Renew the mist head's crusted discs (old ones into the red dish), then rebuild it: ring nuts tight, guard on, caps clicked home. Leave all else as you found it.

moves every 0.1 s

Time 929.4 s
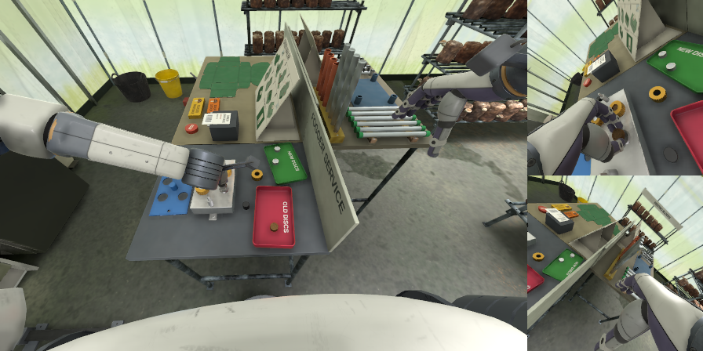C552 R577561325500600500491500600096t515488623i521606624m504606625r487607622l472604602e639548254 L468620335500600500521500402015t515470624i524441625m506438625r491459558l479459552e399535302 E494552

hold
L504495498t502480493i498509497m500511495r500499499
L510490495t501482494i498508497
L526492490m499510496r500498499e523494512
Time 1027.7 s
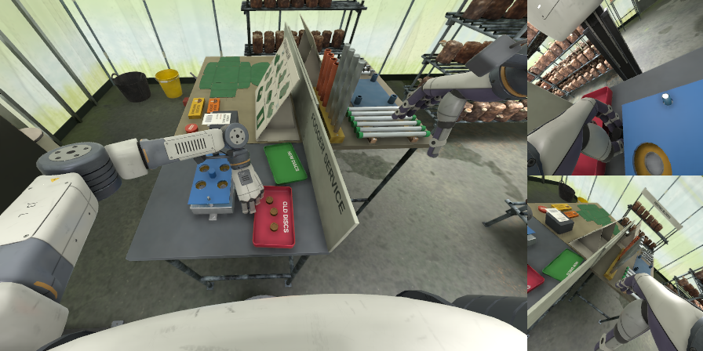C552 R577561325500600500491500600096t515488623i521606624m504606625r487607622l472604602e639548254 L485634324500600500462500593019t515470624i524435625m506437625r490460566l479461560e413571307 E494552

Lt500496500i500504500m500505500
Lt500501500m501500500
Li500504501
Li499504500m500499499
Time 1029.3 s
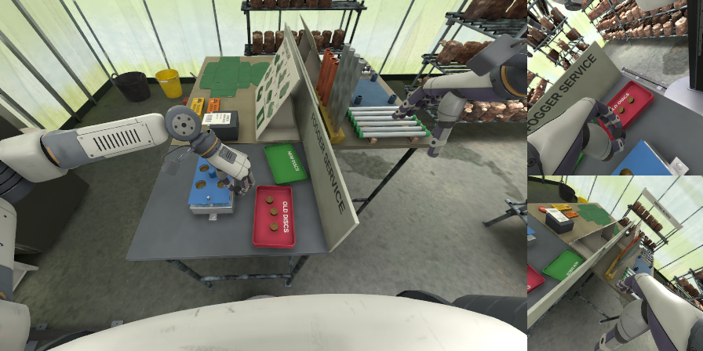C552 R577561325500600500491500600096t515488623i521606624m504606625r487607622l472604602e639548254 L481611324499600500403499525014t515469624i524440625m506439625r490460558l479459553e387558295 E494552

L478479497500454500500
L474485496499454499500m500508497r500499499l500499499
L471494495499453499500e471486464
L470502495499454500500e476493468
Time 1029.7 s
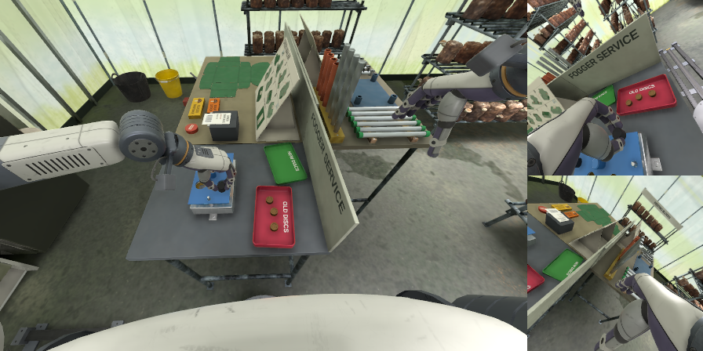C552 R577561325500600500491500600096t515488623i521606624m504606625r487607622l472604602e639548254 L469605322500600500411500454014t515468624i524440625m506439625r490458556l478458551e374551281 E494552

L471510496500459500500r499498499e482500474
L475516497500466500500
L483517498500478500500
L490516499500488500500t500488497m500506497
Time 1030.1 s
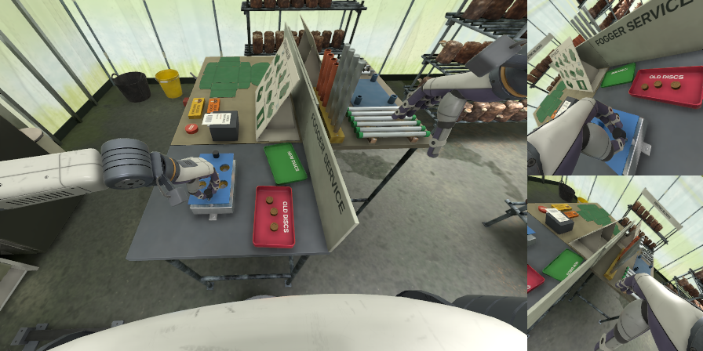C552 R577561325500600500491500600096t515488623i521606624m504606625r487607622l472604602e639548254 L460611321500600500437500422014t515468624i524440625m506439625r490457556l478458551e368553272 E494552

L495510500t500491497i499505498m500505497
hold
L500500500500500501500t500490497m500505498
Li499504499
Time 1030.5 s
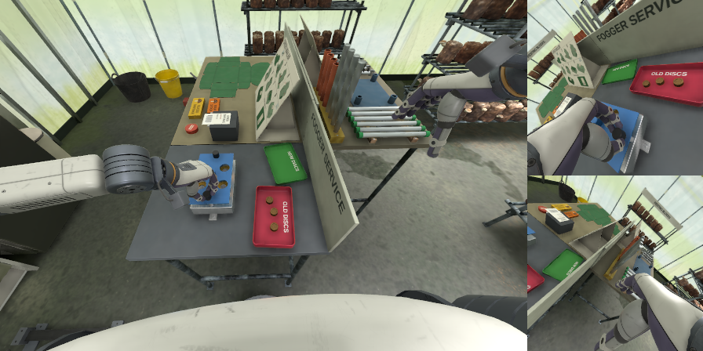C552 R577561325500600500491500600096t515488623i521606624m504606625r487607622l472604602e639548254 L460612321500600500439500421014t515469624i524440625m506440625r490457556l478458551e368554271 E494552

hold
hold
L500500501
L500501502
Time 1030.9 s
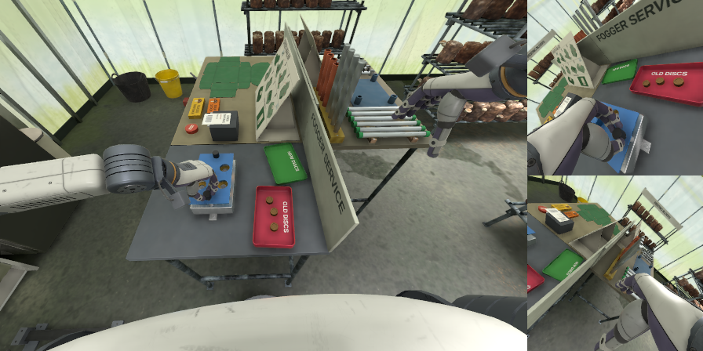C552 R577561325500600500491500600096t515488623i521606624m504606625r487607622l472604602e639548254 L460612321500600500439500421014t515469624i524440625m506439625r490457556l478458551e368554271 E494552

L500502501
L500504500
L500505500
L500506500
